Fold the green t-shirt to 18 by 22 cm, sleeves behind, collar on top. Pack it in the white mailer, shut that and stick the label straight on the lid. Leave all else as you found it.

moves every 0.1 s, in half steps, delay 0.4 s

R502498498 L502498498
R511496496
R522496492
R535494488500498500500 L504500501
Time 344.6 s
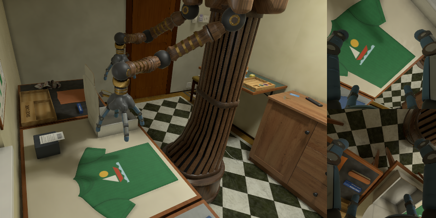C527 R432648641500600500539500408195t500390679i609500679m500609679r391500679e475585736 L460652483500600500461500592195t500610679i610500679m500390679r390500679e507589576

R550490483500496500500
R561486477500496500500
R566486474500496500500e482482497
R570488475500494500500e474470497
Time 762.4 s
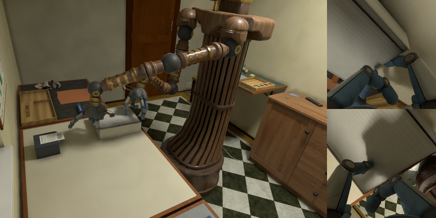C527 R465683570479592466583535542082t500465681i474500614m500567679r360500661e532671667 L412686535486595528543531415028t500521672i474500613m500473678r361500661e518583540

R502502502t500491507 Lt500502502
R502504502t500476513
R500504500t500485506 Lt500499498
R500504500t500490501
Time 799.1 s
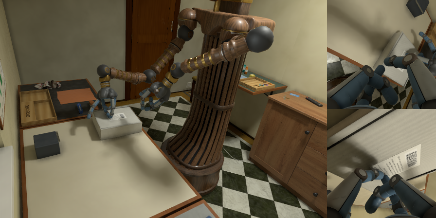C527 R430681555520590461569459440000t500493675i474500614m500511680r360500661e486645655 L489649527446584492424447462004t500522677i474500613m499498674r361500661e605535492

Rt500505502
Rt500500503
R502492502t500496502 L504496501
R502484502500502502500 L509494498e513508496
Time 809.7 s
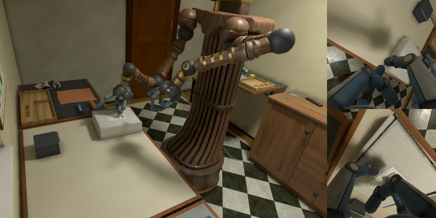C527 R442679573479597489546501411029t500479673i474500614m499528679r360500661e501659662 L503641513448585493423450459004t500522677i474500613m499498674r361500661e629535494

R503514507t500498502
R501516506502500500500t500498502m504501501
R499514506t500501498m507502502
Rm509502502
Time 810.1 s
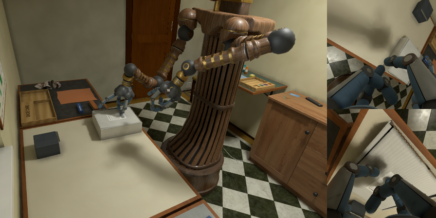C527 R443681575479597489546500411027t500480672i474500614m498527678r360500661e503661664 L503641513448585493423450459004t500522677i474500613m499498674r361500661e629535494

Rm509502502
Rm509501502
R501510506t500499501m509500502
R501506504t500499502m509500502
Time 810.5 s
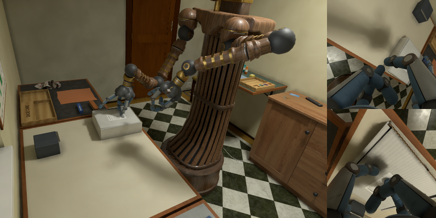C527 R444681575479597489546500411027t500479673i474500614m497526677r360500661e503661664 L503641513448585493424450459004t500522677i474500613m499498674r361500661e629535494

R504500503t500498503
R506494501m509501502
R507492495t500501498m506505502
R508496491m500507502
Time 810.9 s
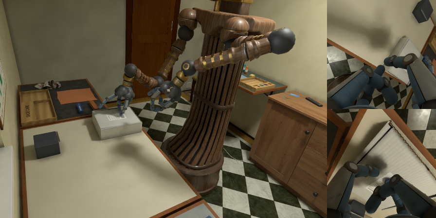C527 R443681575479597488546500411027t500480672i474500614m499526678r360500661e503661664 L503642513448585493423450459004t500522677i474500613m499498674r361500661e629535494

R510498488m492506501
R511498484m490504500
R512498482t500500501m491500498
R512498482t500499502m498497499
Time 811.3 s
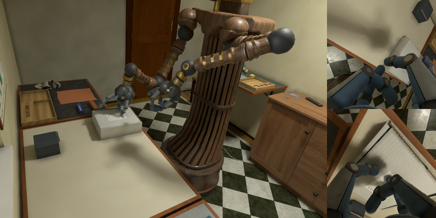C527 R444680574479597490546501411028t500479673i474500614m507527680r360500661e502660663 L502642513448585493423450459004t500522677i474500613m499498674r361500661e629535494

R509500485t500498502m502497499
R506500489
R505504493t500501499
R505512495t500502498m501499500
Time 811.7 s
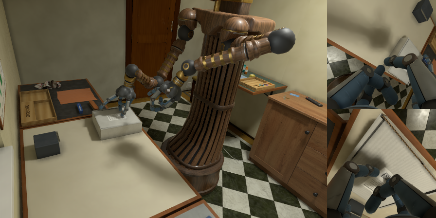C527 R447680570479597490546501411031t500480673i474500614m497530679r360500661e502659660 L503642513448585493423450459004t500522677i474500613m499498674r361500661e629535494

R504516499
R502518502m501501502
Rt500499501m503503503
Rm505504503
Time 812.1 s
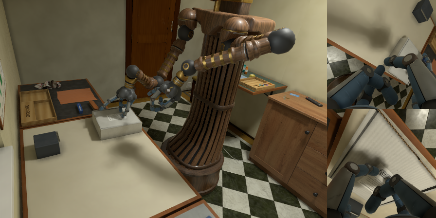C527 R448681567479597490546501411028t500479673i474500614m499527678r360500661e502658659 L503641513448585493423450459004t500522677i474500613m499498674r361500661e629535494

Rt500498503m507506504
Rt500499502m508508504
Ri504500512m502504503r496500498 Lt500497501i504500513m500491503r495500498
R501512506t500492503i554500564m501510503r494500497 Lt500500501i554500565m501479505r493500496
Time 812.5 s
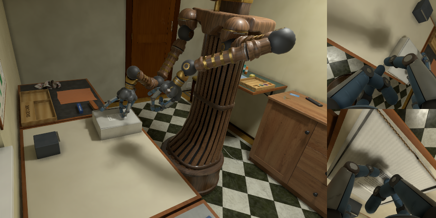C527 R448681566479597489547500412023t500480673i474500614m498523676r360500661e503659659 L503641513448585493424450459004t500522677i474500613m499498674r361500661e629535494

R501508506t500486503i635500564m501518503 L502496502t500506501i635500565m501475505
R499500506t500481503i659500530m502527503 L502494500t500513500i659500530m501475503r498500499
R499490504t500478503m502535503 L502492498t500517501m500478501
R509502506t500479501i614500474m500521500 L504494499t500517500i559500475m500479500
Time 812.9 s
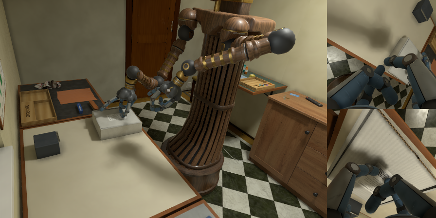C527 R448681566479597489546500411026t500478675i476500620m499524676r358500660e503659659 L503642513448585493423450459006t500520678i476500620m499494675r358500660e629535494

R509508506t500481500i598500461m500514499 L502494498t500519500m500480500
R507504505t500481500i574500454m500511500 L503492496t500519500i511500491m500480500
R501472504t500482500i524500476m500514500 L507486497t500519500i507500494m500481500e510506500
R503462505497498506500t500482500i503500497m500517500 L508486500t500518500m500481500e515520497
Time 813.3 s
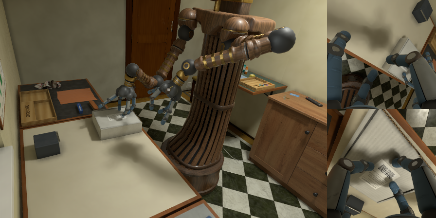C527 R447676566479597489546500411075t500457679i571500685m501552679r354500658e500656657 L503640513448585492423450459049t500535679i630500670m500466679r354500657e629534494

R503464505495498505500t500482500i494500507m500518500 L506490499t500518500m500481500e511522496
R501466506493498505500t500482500i491500509m500518500 L504490499t500518500m500481500e509514498
R500468508493498505500t500482500i493500507m500518500 L504490499t500518500m500481500
R502470511493498505500t500483500i496500504m500519500 L504492499t500518500m500481500
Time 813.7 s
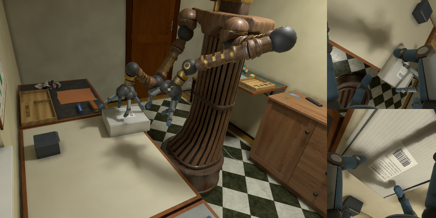C527 R448674566479597490546501411114t500433679i656500647m500567679r354500658e500656657 L504639512448585493423450459096t500558679i645500659m500443679r354500658e633535494

R502468511493500505500t500483500m500519500e483498515 L505490497t500518500m500481500
R502466513493500505500t500483500m500518500e467492526 L505490497t500515501m500481500
R501468515493498505500t500490500e464492530 L505490497t500515501m500482500
R503470515493498505500t500495500e468494529 L504490499t500513501m500485500
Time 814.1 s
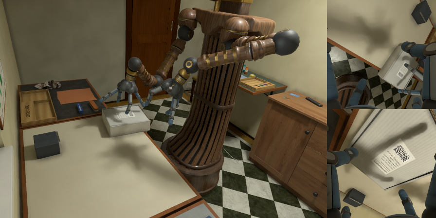C527 R448667567475596485548499412159t500410679i647500656m500589679r354500658e500657658 L505637511448585493423450459141t500581679i646500658m500420679r354500658e635535495

R503470517493498505500t500498500e473494525 L506490499t500509500
R504468519493498503500e475494526 L507490497t500506499e506502501
R504470521493498503500e475494526 L505490497t500504499e509514498
R504470521493498505500e477494526 L505490497t500502499e511522496
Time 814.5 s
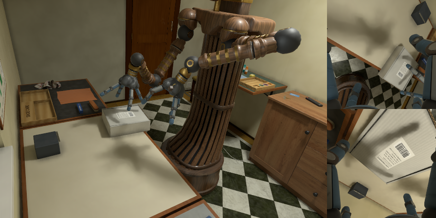C527 R449660569471594480549496413195t500392679i646500657m500610679r354500658e494656664 L506635509448585493423450459186t500602680i646500658m500396679r354500658e636534495

R504470523493498505500e479496525 L507490497e511522496
R503470525493498503500e481496525 L504490499t500499500e509516498
R505472525493498503500e483496525 L504490499
R505472525493498505500e485496526 L504490499
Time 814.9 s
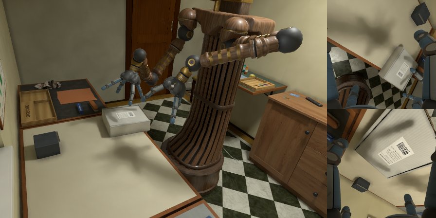C527 R449653573468591474550493414195t500390679i646500657m500610679r354500658e489655670 L507633508448585493423450459195t500610679i646500658m500390679r354500658e639535496

R505472527493498505500e487498524 L507490497
R505472529493498503500e487498524 L505490497
R505474527495498503500e490498522 L504490499
R503478525495498503500e490498519 L504492501
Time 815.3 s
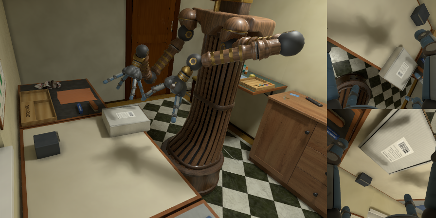C527 R450647578465588469552490415195t500390679i646500657m500610679r354500658e485655677 L508632507448585493423450459195t500610679i646500658m500390679r354500658e641536496

R504484521495498503500e493500517 L504492501
R503486517e496500511 L502494500
R502490513498500502500e497498507 L502496500
R500494508 L502498500
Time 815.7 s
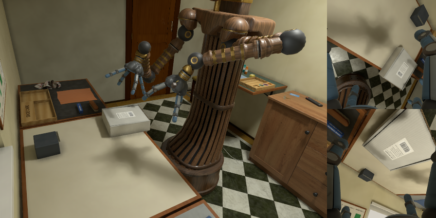C527 R451641583463586464553488416195t500390679i646500657m500610679r354500658e483655682 L509630506448585493423450459195t500610679i646500658m500390679r354500658e643535497

hold
hold
L501498504
hold
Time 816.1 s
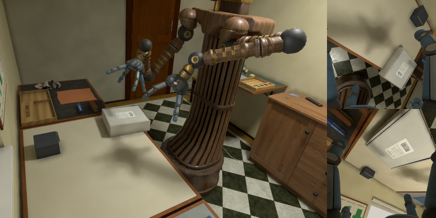C527 R451639586462584462554487417195t500390679i646500657m500610679r354500658e483655684 L509629506448585493423450459195t500610679i646500658m500390679r354500658e643534497

hold
hold
L502498502
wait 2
R513502507t500502500m500499500e501502504
R527506509499502504500t500507500m500493500e504506511
R542510512497502506500t500512500m500488500e508510520
R555516512497502507500t500511500e510512522
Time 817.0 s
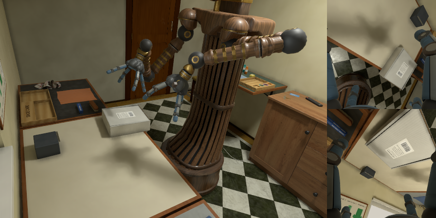C527 R451638586462584462554487417195t500390679i646500657m500610679r354500658e483655684 L509629505448585493423450459195t500610679i646500658m500390679r354500658e643534497

R564522514499504508500t500509499m500490499e519516520
R568528515498504510500t500506500m500490500e529522518
R569532513498504510500t500505500m500489500e541528518 L502498502
R565536512498504510500t500506500m500489500e548532515
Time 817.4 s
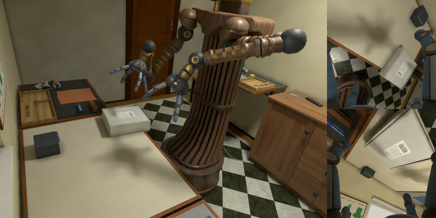C527 R458640587458582461553488416181t500399679i646500657m500601680r354500658e485657688 L509629505448585493423450459195t500610679i646500658m500390679r354500658e643534497

R557538509498504510500t500507500m500489500
R551542508498504510500t500507500m500489500
R546544505498502510500t500507500m500489500
R538544501498502510500t500508500m500489500
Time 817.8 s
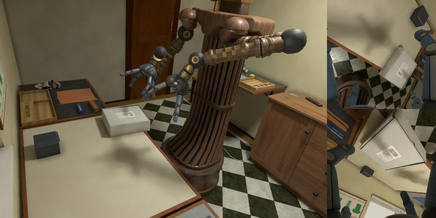C527 R472647590451578461552490415161t500408679i646500657m500589679r354500658e494663693 L509629505448585493423450459195t500610679i646500658m500390679r354500658e643534497

R531546498498504512500t500508500m500496500
R525548497498504512500t500508500m500496500
R520552494498504512500t500508500
R516556491497504514500t500497500
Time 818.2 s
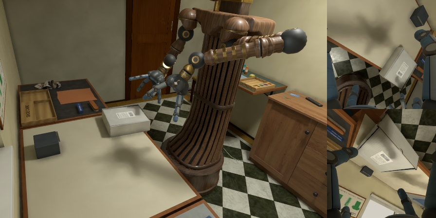C527 R483656590444573461550493414139t500417679i646500657m500575679r354500658e505670698 L509629505448585493423450459195t500610679i646500658m500390679r354500658e643534497

R514562488497506514500t500504500i498500502m500488499r503500502
R514566488497504514500t500502500i500499500m500499500r500500499
R512566490497504514500t500505500i500500499r499500499
R507564495498504512500t500503500i501500499
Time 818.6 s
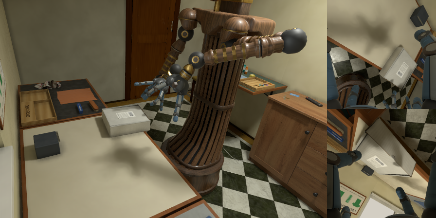C527 R488667589435566462548496412124t500427679i646500657m500571679r354500658e507671704 L509629505448585493423450459195t500610679i646500658m500390679r354500658e643534497

R501558496498502510500
R494546497497500506500i504500496
R492534499498500502500i503500497
R492522500500500502500
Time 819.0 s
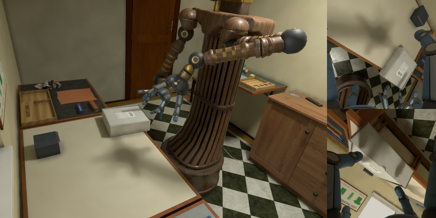C527 R490682586427557463545499410120t500428679i644500659m500568679r354500657e506670706 L509629505448585493423450459195t500610679i646500658m500390679r354500658e643534497

R496510501i503500497
R500502502500498500500
hold
hold
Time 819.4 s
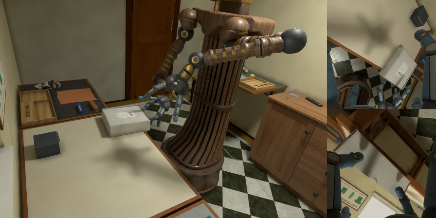C527 R489691585424553463544500410119t500430679i644500660m500569679r354500657e504669707 L509629505448585493423450459195t500610679i646500658m500390679r354500658e643534497

R498498500
R494498499
R490498498
R486498497
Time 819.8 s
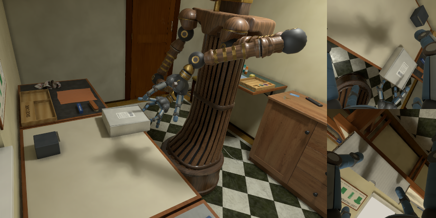C527 R488692585424553462544500410119t500430679i644500660m500569679r354500657e503669707 L509629505448585493423450459195t500610679i646500658m500390679r354500658e643534497

R482498497
R480498496
R478500496500498500500m499501500
R478500496
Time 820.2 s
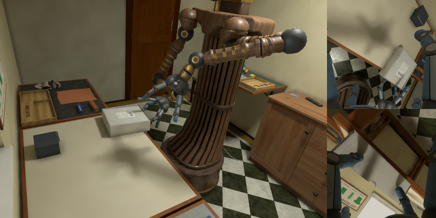C527 R487692584424553462544500410119t500430679i644500660m500569679r354500657e503669707 L509629505448585493423450459195t500610679i646500658m500390679r354500658e643534497

R478498498498498500500
R480498500498496500500
R477498502
R477500502500498500500
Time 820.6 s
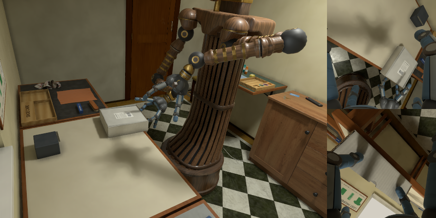C527 R482692582424553462545500411120t500430679i644500660m501570679r354500657e501668707 L509629505448585493423450459195t500610679i646500658m500390679r354500658e643534497

R477500502500498500500
R479498504500498500500
R477498506500498500500m499499500
R477498504500498500500
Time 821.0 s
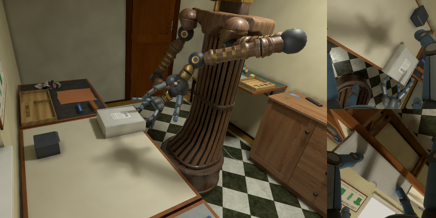C527 R477692582425553460547499412120t500430679i644500660m500570679r354500657e498667709 L509629505448585493423450459195t500610679i646500658m500390679r354500658e643534497

R477500506500498500500
R476498508500498500500
R476498508500498500500m500499499
R478498508500498500500
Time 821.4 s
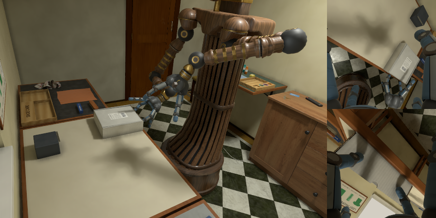C527 R472692582426553459548500412120t500430679i644500660m500570679r354500657e495665711 L509629505448585493423450459195t500610679i646500658m500390679r354500658e643534497

R480500510500498500500
R482498509
R487498506498498500500
R491500504m499500501
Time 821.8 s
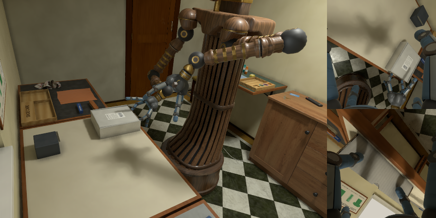C527 R467692583427554458550500413120t500430679i644500660m500570679r354500657e492663714 L509629505448585493423450459195t500610679i646500658m500390679r354500658e643534497

hold
R499498504
hold
hold
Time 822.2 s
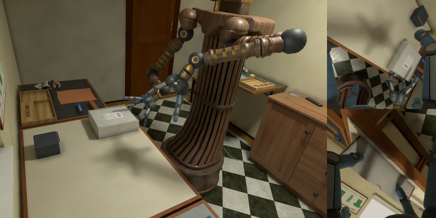C527 R464692584427553457551499414120t500430679i644500660m500570678r354500657e490661716 L509629505448585493423450459195t500610679i646500658m500390679r354500658e643534497

R511498508
R522498514
R529496518502500502500
R533494520
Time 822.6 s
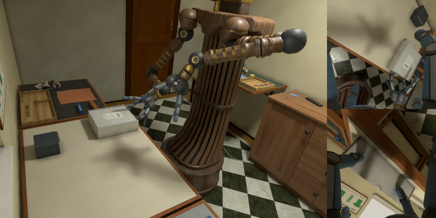C527 R463692585427553457551499414120t500430679i644500660m500570679r354500657e490661716 L509629505448585493423450459195t500610679i646500658m500390679r354500658e643534497

R529492520
R521488518500500498500
R513480515e507502505
R512470512501500496500
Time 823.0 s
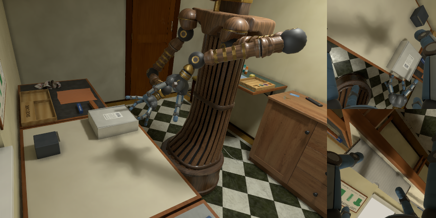C527 R469691588427553457551500414120t500430679i644500660m500570679r354500657e491661718 L509629505448585493423450459195t500610679i646500658m500390679r354500658e643534497

R510462514
R506456513500498498500
R502460511
R499468506500500498500
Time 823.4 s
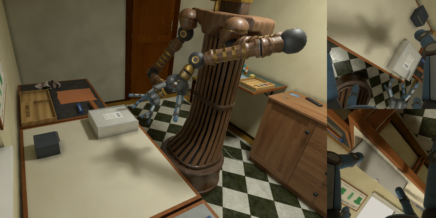C527 R473687591428554457551500414120t500430679i644500660m500570679r354500657e491661720 L509629505448585493423450459195t500610679i646500658m500390679r354500658e643534497

R499482504
R502494502
hold
hold
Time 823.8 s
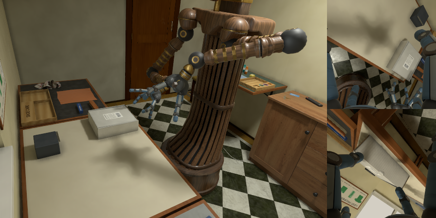C527 R473679593429556456552500415120t500430679i644500660m500570679r354500657e490660720 L509629505448585493423450459195t500610679i646500658m500390679r354500658e643534497

R499490504t500497500m500503500
R497482506500500498500t500492500m500509500
R495472507501498496500t500486500m500514500
R494462509501498494500t500483500m500517500
R492454509499498494500t500483500m500518500
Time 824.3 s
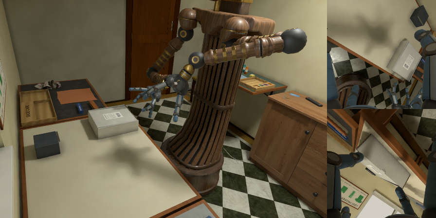C527 R473678593429556457552500415120t500430679i644500660m500570679r354500657e490660720 L509629505448585493423450459195t500610679i646500658m500390679r354500658e643534497

R492454509501496494500t500485500m500518500
R492452511501496494500t500484500m500518499
R492450511501498494500t500486500m500516499
R492450511501498494500e498502487
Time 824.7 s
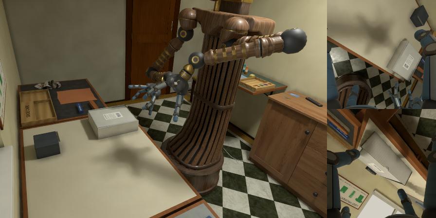C527 R472671594432559456553498415151t500414679i644500660m500585679r354500657e489659720 L509629505448585493423450459195t500610679i646500658m500390679r354500658e643534497

R492452511499498494500t500494500
R492452511499498494500t500495499
R492452509501498494500t500498500
R492452509501498494500
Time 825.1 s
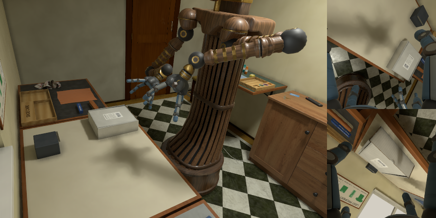C527 R470661596436562455555496417193t500394679i644500660m500607679r354500657e487659718 L509629505448585493423450459195t500610679i646500658m500390679r354500658e643534497

R492452509499496494500
R492450511499496494500t500501500
R491450513501498494500
R492456511501498494500
